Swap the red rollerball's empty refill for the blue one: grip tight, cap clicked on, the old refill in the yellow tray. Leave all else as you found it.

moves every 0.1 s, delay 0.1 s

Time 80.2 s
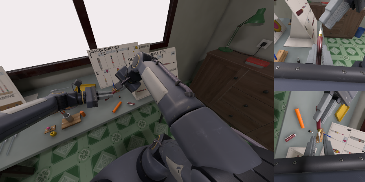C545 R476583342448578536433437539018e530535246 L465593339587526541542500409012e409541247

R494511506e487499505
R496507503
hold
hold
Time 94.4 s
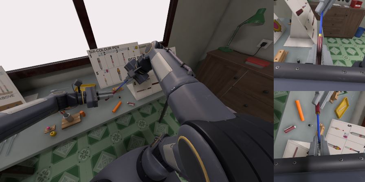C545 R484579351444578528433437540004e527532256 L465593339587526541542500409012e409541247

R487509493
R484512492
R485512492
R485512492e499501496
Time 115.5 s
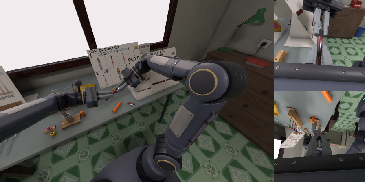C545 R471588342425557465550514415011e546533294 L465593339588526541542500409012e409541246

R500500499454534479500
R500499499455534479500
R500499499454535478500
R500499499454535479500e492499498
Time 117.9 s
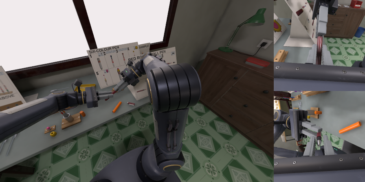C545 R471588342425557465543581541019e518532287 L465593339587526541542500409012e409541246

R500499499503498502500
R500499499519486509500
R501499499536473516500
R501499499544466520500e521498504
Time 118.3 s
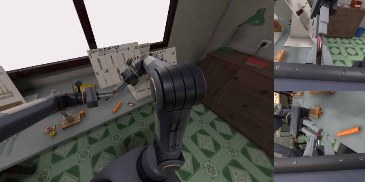C545 R471588342425556465528575560019e520532288 L465593339587526541542500409012e409541246

R501499499544466521500
R500499499546466521500
R501499500545466521500e518500504
R500499499545466521500
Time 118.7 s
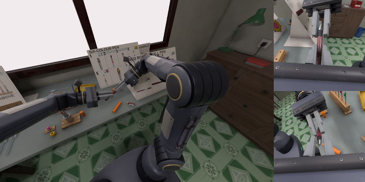C545 R471588342425557465472520594019e530531289 L465593339587526541542500409012e409541246

R500500499546465521500
R501499499546466521500e512501503
R500499499545466521500
R500500499546465521500
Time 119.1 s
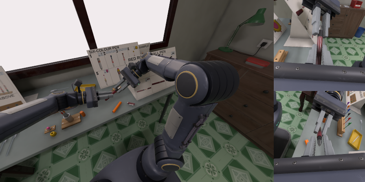C545 R471588342425557465435449557019e537532291 L465593339587526541542500409012e409541246

R501499499544466521500
R501499499545466521500
R500499499546466521500
R500499499545466521500e502501502
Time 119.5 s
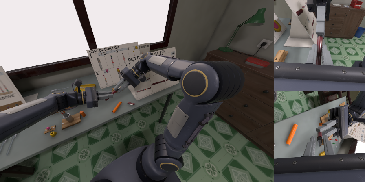C545 R471588342425556465448417478019e541532292 L465593339587526541542500409012e409541246

R500500499545465521500
R500500499545466521500
R501499499546466521500
R500499499545466521500
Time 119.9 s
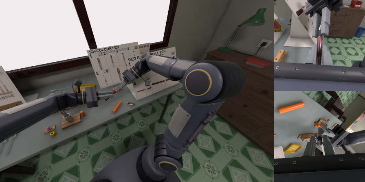C545 R471588342425556465500447415019e543533293 L465593339587526541542500409012e409541246

R500499499546466521500
R500500499545466521500
R501499499542469519481e499500500
R500499500526481512500
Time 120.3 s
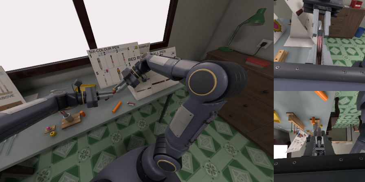C545 R471588342425556465552517416019e546533294 L465593339587526541542500409012e409541246

R500499499510493505500
hold
hold
hold
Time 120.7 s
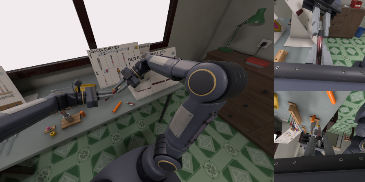C545 R471588342425556465559534427019e545533293 L465593339587526541542500409012e409541246

hold
hold
hold
hold
R500500499483513492500
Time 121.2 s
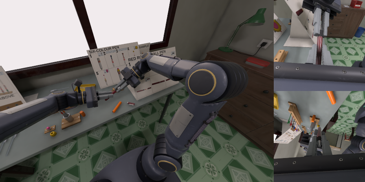C545 R471588342425556465559533427011e545533293 L465593339587526541542500409012e409541246

R500500499465526484500
R500499499459531481500
R500499499459531480500
R500499499458532480500
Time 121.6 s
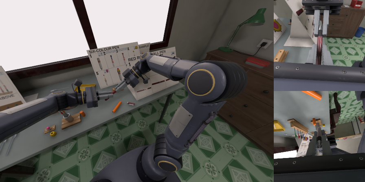C545 R471588342425557465530482406011e545533293 L465593339587526541542500409012e409541246

R500500499457532481500
R500500499457532481500e492498499
R500499499458532481500
R500499499458532480500
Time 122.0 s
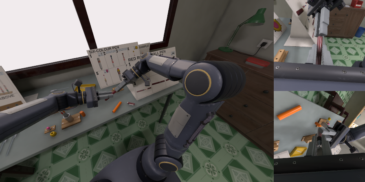C545 R471588342425556465476428435011e543533293 L465593339587527541543500410012e409541246

R500500499459531481500
R500500500458532481500e490499498
R500499499458532481500
R500499499458532480500
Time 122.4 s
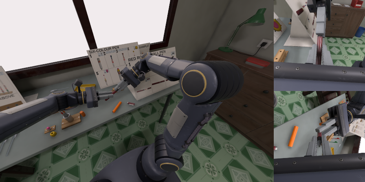C545 R471588342425556465438422507011e541532292 L465593339587527541543500410012e409541246

R500499500459531481500
R500500500459531481500e486499497
R501500500459532481500
R501500499463529483500
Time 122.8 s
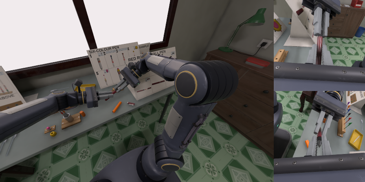C545 R471588342425557465440467573011e537532291 L465593339587527541543500410012e409541246

R501500499470523486500e488499498
R500500500476519489500
R500500500482514491500
R501500499485511493500
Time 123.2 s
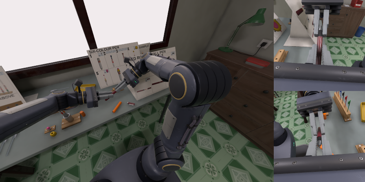C545 R471588342425556465466513593011e532531290 L465593339587527541542500409012e409541246

R501500499488510494500
R501500499490508495500
R501500499490508495500
R500500500490508495500
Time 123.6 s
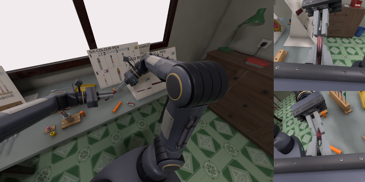C545 R471588342425556465481532593011e530531289 L465593339587527541542500409012e409541247

R501500499490508495500e491500499
R501500499490508495500
R501500499490508495500
R500500499490508495500
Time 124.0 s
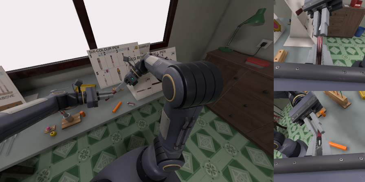C545 R471588342425557465495547588011e528531289 L465593339587527540542500409012e409541247

R500500499490508495500
R501499499503498502500 L501499499500500500500
hold
hold
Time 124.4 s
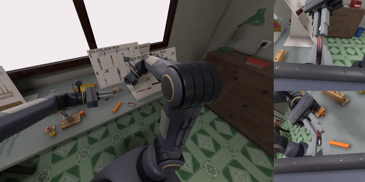C545 R471588342425556465498550586011e527531289 L465593339588526540542500409012e409541247

L500500499
hold
R500499499500500500514
R500499499500500500513
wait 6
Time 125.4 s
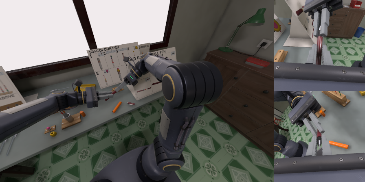C545 R471588342425557465498550587011e527531289 L465593339588526540542500409012e409541247

hold
hold
R503498500
R508493503
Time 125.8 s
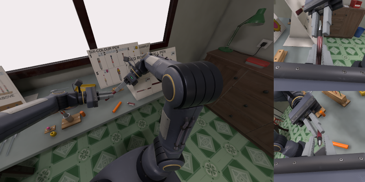C545 R471588342425556465497550587024e528531289 L465594339588526540542499409012e409541247

R514489505
R517487507
R518492507503501499506
R520504507509504497500e515498490
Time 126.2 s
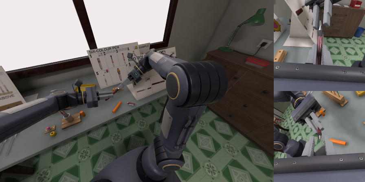C545 R477584345425557466498549587024e530531289 L465594339588526540542499409012e409541247

R520520505515507496500e519497481
R518537503519508495500e512497475
R516549502520509493500 L500499499500500502500
R515552501519509492500 L499500499497501507500
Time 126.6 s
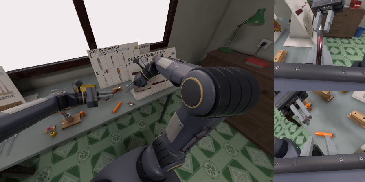C545 R484596347426567487510528595030e537530282 L465594339588527540542499409012e409541247

R516549500518509492500 L499499499495502512500
R515542499516507493500 L500499499495503514500
R511530499512505494500 L500500499495503514500
R505513500e499500496 L498500499495503513500
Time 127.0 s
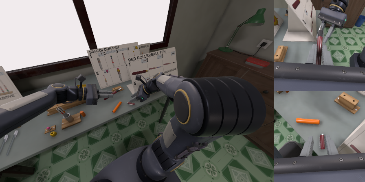C545 R491615347434574513522503597030e530530274 L465594339583544535539500408012e412539246

L498499499494503513500
R500499499 L498499499494502513500
L499499499496502511500
L500499499498501506500
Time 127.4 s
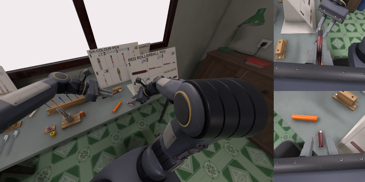C545 R491617348435575516524500597030e530530273 L464594339574561528535500406012e416538247

hold
L500500499
hold
R499503500
R496511500
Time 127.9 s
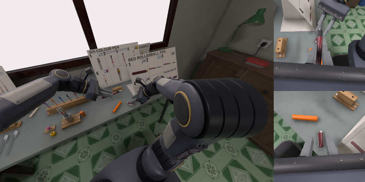C545 R491617348435575516524500597030e530530273 L464594339572564526535500406012e417538248

R494519501500501501500
R493521501
R494518501
R496513500
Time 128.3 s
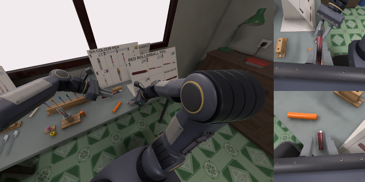C545 R488625348435574516524500597030e536530280 L464594339572564526535500406012e417538248

R498507500e510502509
hold
R500500499
hold
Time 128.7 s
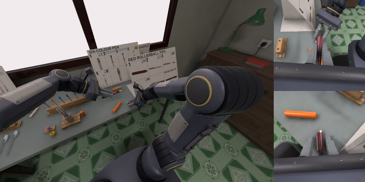C545 R488628349435574516524500597030e540531284 L464594339572564526535500406012e417538248

R500500499500500500470
hold
hold
hold
hold
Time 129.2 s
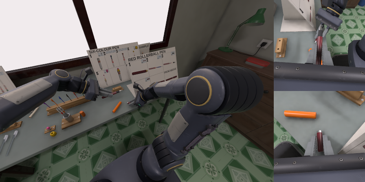C545 R488628349435574516524500597016e540531284 L464594339572564526535499406012e417538248

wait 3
R499495498
R500488498500499499500
R501476499501494497500
R502464499501487495500
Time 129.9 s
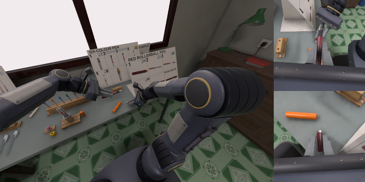C545 R487626348435574516524500597016e538530282 L464594339572564526535499406012e417538248

R503454500501481494500
R504448500500479493500e497499497
R505445500500477493500
R503448499499477494500
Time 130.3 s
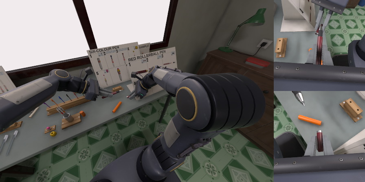C545 R489608349440580502500497600016e532530276 L464594339572564526535500406012e417538248

R498458497499478496500
R493470495499481497500
R490484494499488498500
R491496495
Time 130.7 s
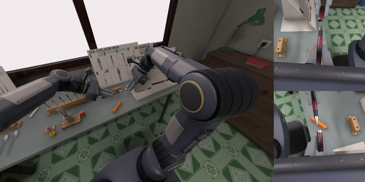C545 R488590348448584483468499595016e535530282 L464594339572564526535500406012e417538248

hold
R499499498
R500499499 L500499499
hold
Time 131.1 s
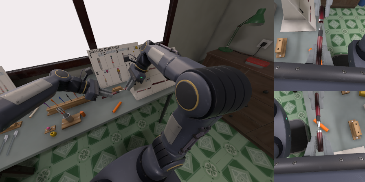C545 R486589347450584481465500594016e534530282 L464594339572564526535499406012e417538248

R499500499
R497501497500501501500
R494502496500501502500
R490502494500500502500
R485502493
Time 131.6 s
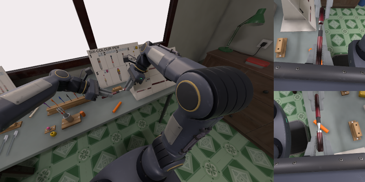C545 R484590346448583481466500594016e534530282 L464594339572564526535500406012e417538247

R482502492
R482502492
R486502494
R489501495
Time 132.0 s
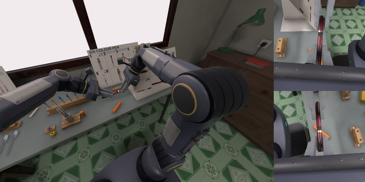C545 R477591343448583481466500594016e531530281 L464594339572564526535500406012e417538247

R491501496
R490500495
R495499496
R501498498
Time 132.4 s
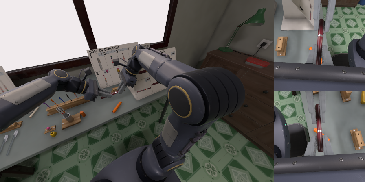C545 R474592343449584482466500594016e529530280 L462594339571565526535500406012e417538247

R505498500
R507499501
R505499501
hold
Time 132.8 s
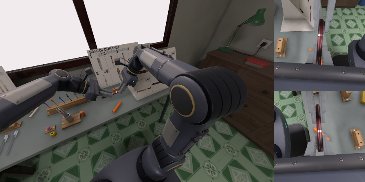C545 R475591343448583481465500594016e530530280 L464594339572564526535500406012e417538247

hold
R502499500500500500515
R502499500500500500514
hold
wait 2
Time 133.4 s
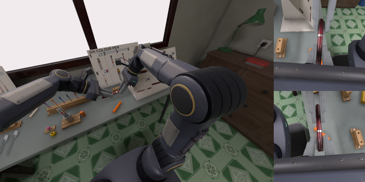C545 R476591343448583481465500594027e531530281 L464594339572564526535500406012e417538248

hold
R501498499
R502493499
R505487500500500500530 L500501500
R512478504 L498512506500500502500
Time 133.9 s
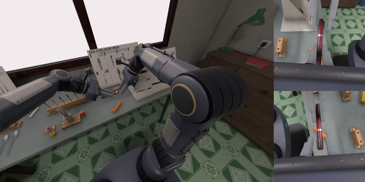C545 R476590343448583481465500594030e531530281 L464594339572564526535499406012e417538247

R521470509 L496525514499500503500
R528468512 L494535521498500504500
R531469513 L493542525498500506500
R528474511 L492547526498500507500
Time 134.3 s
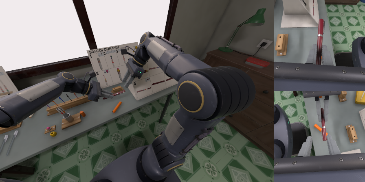C545 R484579347448583481465500594044e535530282 L462603345570567525534499406012e417540255

R520482507500500500500 L493545524499500506500
R511490503 L494540518499500505500
R503496500 L496529510499500504500
L498520504
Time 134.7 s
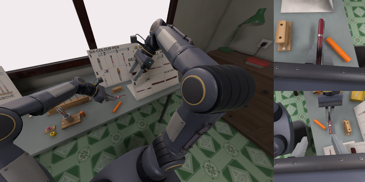C545 R493571351448583481466500594060e538531285 L459623355564574522534499406012e418548270

L499511501500499501516
L500504499
L500501498500500500500
R500500499
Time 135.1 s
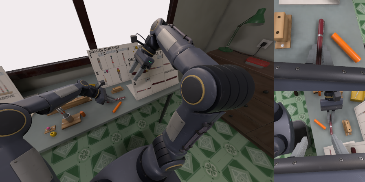C545 R493570351448583481466500594060e538531285 L459628356562575523535500406014e418550273

L499501501
hold
hold
hold
L498494500
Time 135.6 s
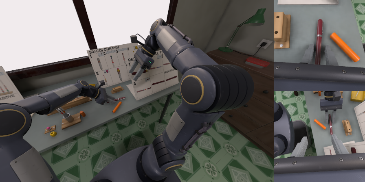C545 R493571351448583481466500594060e538531285 L459628356562575522534499406027e418550273

L495486499500500500533
L489474495
L481466490
L473462487
